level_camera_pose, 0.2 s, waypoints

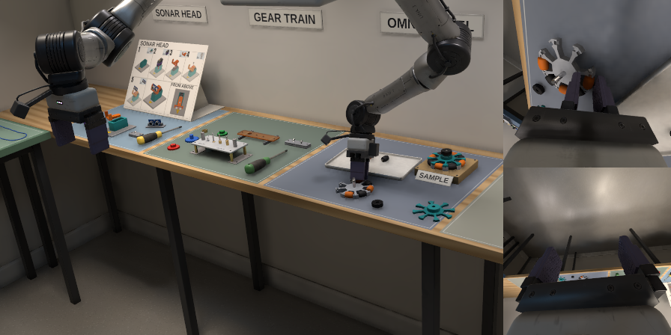R -371 396 1135, 0 100 0, -79 0 62, 94. L 219 754 1626, -16 93 -34, 41 38 83, 24. Base. Camera 1600, -4 39 92, 99 11 0
R407599534500600500421500562094 L555689656484593466541538583024 B500500500

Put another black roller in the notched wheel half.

L555684657484593468537536585034
